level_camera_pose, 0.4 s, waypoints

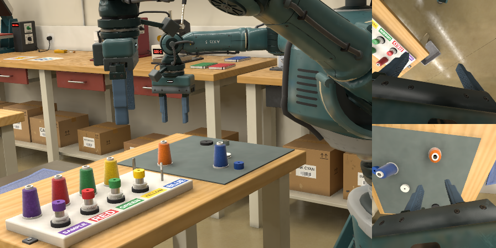R -48 360 1674, 0 100 0, -94 0 33, 50. L -111 199 1013, 0 100 0, 0 0 -100, 110. Base. Camera 479, -1 22 98, 100 5 0
R488590668500600500406500533050 L472550503500600500500500400110 B500500500

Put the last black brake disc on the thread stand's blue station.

R503594696499600499402500520050
